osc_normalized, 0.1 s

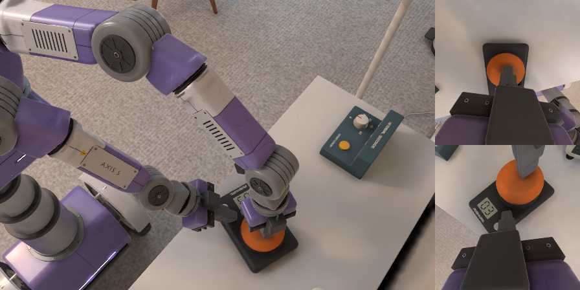R 527 285 52, 52 43 -73, 64 -77 0, 0. L 614 297 95, 12 -7 -99, -50 -87 0, 0. Camera 704 37 908, -32 38 -87, 77 63 -1

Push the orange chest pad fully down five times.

[0.000, 0.000, 0.000, 0.000, 0.000, 0.000, 1.00, 0.000, 0.000, 0.053, 0.000, 0.000, 0.000, 0.99]
